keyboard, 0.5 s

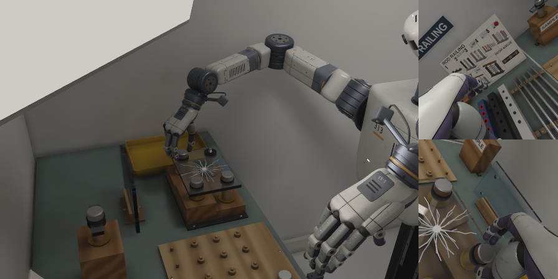R -78 672 1086, 1 100 0, -70 1 -72, 43, tips 15 18 124, 23 76 125, 6 76 125, -10 40 66, -21 39 60. L 209 459 470, 0 100 0, 96 0 30, 96, tips 15 12 123, 21 -106 124, 4 -106 125, -13 -107 122, -28 -104 102. Base. Camera 1596, 0 50 87, 100 0 0

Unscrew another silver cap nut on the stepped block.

R> e45
